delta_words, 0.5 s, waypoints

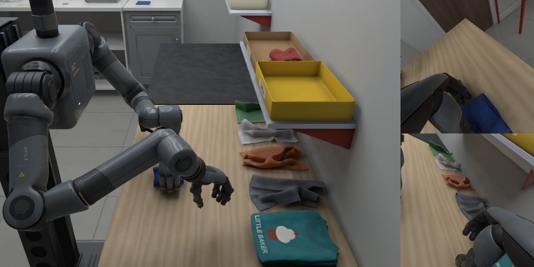R 25 666 765, 0 100 0, 81 0 58, 37, tips 17 20 123, 26 74 124, 6 74 124, -15 74 121. L -108 755 964, -3 95 31, -6 -31 95, 51, tips 17 -13 124, 27 -81 125, 6 -81 125, -16 -81 121. Base. Camera 782, 0 51 86, 100 0 0

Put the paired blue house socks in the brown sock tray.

R right 0 tipaway 0 open 1t500500500i500499500m500499500r500499500 L left 1 down 4 away 2 close 10t500490499i499506499m500504499r501507500 B500500500
